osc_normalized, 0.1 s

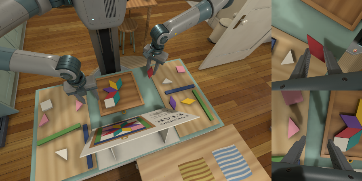R 549 -183 76, 0 5 -100, 3 100 5, 62. L 459 201 75, 0 1 -100, -80 -60 0, 36. Base. Camera 903 -83 701, -47 20 -86, 31 95 5

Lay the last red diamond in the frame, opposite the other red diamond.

[-0.014, -0.066, -0.001, 0.000, 0.000, 0.000, 0.03, 0.018, -0.112, 0.002, 0.006, 0.006, -0.118, 0.59, 0.000, 0.000, 0.000]
